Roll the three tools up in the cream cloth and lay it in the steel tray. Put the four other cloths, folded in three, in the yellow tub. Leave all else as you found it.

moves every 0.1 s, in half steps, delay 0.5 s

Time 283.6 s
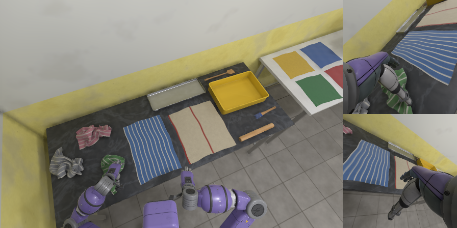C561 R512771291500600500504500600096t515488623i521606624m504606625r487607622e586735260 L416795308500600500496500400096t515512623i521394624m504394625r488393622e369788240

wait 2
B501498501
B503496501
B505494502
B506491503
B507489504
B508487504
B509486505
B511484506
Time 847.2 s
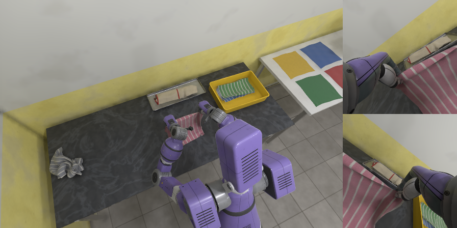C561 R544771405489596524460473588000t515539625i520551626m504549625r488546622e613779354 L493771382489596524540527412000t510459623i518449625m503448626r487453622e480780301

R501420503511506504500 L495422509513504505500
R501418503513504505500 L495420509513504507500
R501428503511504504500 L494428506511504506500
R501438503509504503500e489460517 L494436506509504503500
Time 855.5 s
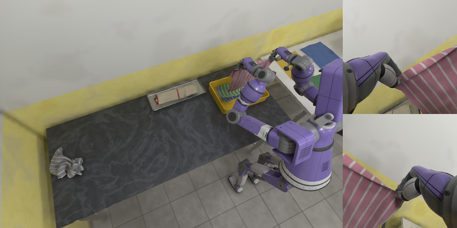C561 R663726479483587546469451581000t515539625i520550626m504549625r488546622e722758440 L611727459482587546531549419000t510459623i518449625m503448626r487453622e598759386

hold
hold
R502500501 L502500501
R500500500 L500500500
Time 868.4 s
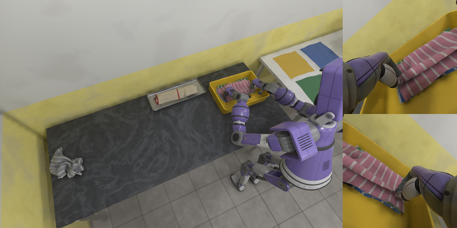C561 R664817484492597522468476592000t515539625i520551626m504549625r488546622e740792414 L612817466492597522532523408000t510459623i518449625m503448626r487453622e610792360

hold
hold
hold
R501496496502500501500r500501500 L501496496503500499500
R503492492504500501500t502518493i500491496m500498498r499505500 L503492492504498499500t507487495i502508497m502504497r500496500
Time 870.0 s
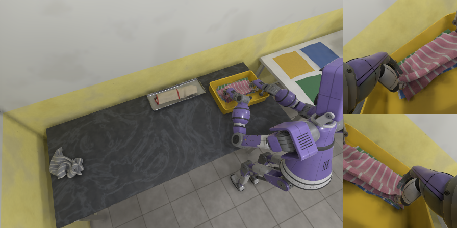C561 R665816482492597524468475591023t515528624i521566625m504566625r488566622e741793412 L613816464492597524533525409024t515472624i521434625m504434625r487434622e610793358

R501450496 L501450496
R502440494 L504438495498502499500e481482517
R503430491 L505428491
R505426485498500499500 L505428485496500499500
R508426477496500499500 L508428477
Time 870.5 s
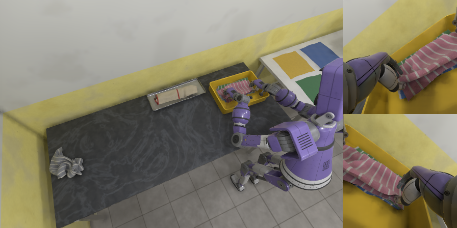C561 R665813482492597524468475591023t515528624i521566625m504566625r488566622e741792413 L613813464492597524533525409023t515472624i521434625m504434625r487434622e610793359

R511430470 L511430470496500499500
R514434460e498484518 L514434460
R516438455496500499500 L515436457
R517448457 L516448455496500501500
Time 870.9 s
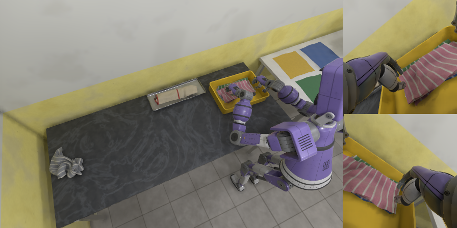C561 R665798480492597523468475591023t515528624i521566625m504566625r488566622e740790417 L614799462492597523532524408023t515472624i521434625m504434625r487434622e607789362

R514458460 L515458459
R511470468 L511470470
R508480477499500497500 L508478477
R504490489 L504490489
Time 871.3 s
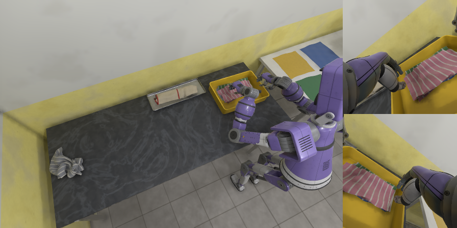C561 R668784472492597522468477592023t515528624i521566625m504566625r488566622e739787421 L616784454493597522532523408023t515472624i521434625m504434625r487434622e604787364

R501496496498500499500
R500500500
hold
hold
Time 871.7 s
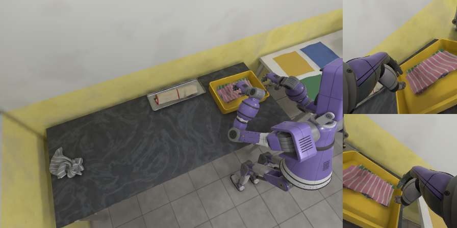C561 R671777465493598521467478592023t515528624i521566625m504566625r488566622e738786422 L619777447493598520532522408023t515472624i521434625m504434625r487434622e603785365

B500501500
B500502500
B501503501
B501504501
L500500500 B502506501
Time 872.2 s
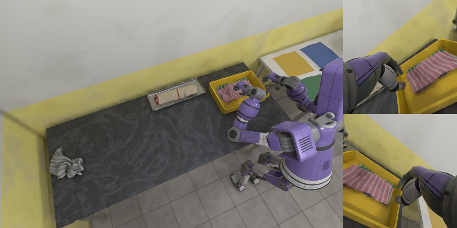C561 R671777464493598520467479592023t515528624i521566625m504566625r488566622e737786422 L619777446493598520532521408023t515472624i521434625m504434625r487434622e603785365

B502507501
B502509502
B502510502
B503511502
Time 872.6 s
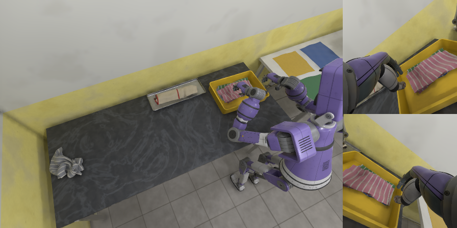C561 R670777464493598520467479592023t515528624i521566625m504566625r488566622e736786422 L617777446493598520533521408023t515472624i521434625m504434625r487434622e602785365

B504512502
B504514503
B504515503
B504516503
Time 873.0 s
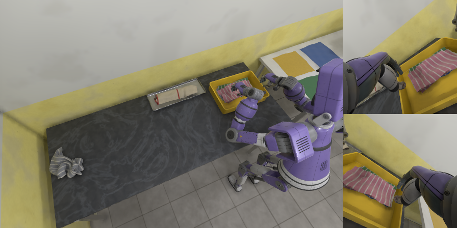C561 R665777463493598520467479592023t515528624i521566625m504566625r488566622e732786422 L613777445492598520533521408023t515472624i521434625m504434625r487434622e598785364

B504517503
B504518503
B505520504
B506521504
